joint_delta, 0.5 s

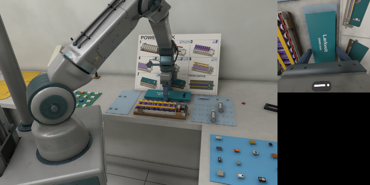R joints -17 49 30 96 -32 44 -90, 490 339 24, 0 1 -100, 47 88 0, 85. Torso joints 525. Base. Camera 221 -528 501, 13 88 -46, 98 -19 -8

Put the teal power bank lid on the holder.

R501497502499502504499482 B500500500
